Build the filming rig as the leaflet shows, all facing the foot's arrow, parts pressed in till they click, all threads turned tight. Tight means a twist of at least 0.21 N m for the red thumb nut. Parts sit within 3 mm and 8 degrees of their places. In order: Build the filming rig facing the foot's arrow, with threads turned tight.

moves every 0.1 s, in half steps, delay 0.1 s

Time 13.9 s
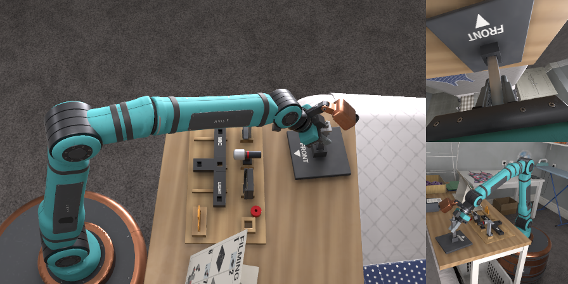C559 R579848456564577505493499600019

R502510500
R502514500
R502516500
R502518500
hold
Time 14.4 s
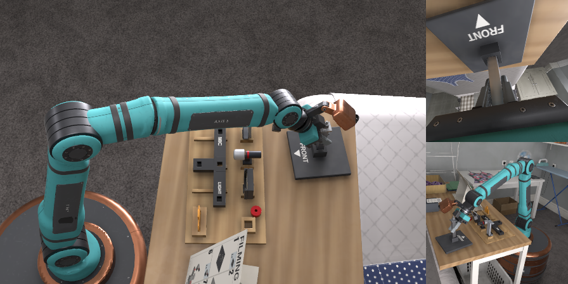C559 R579848456564577505493499600019

hold
R500510500
R500506500
R500504500
R500504500500500500513
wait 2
R498498498
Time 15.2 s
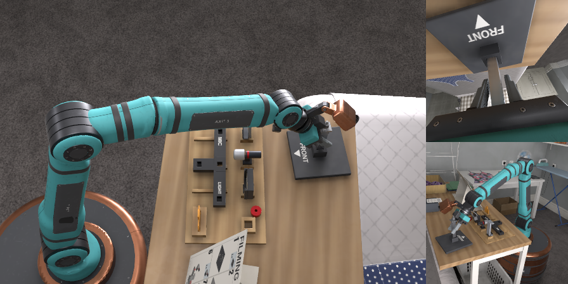C559 R580849456564577505492500600032

R496494499500500500511
R488484498
R475468496
R457448494
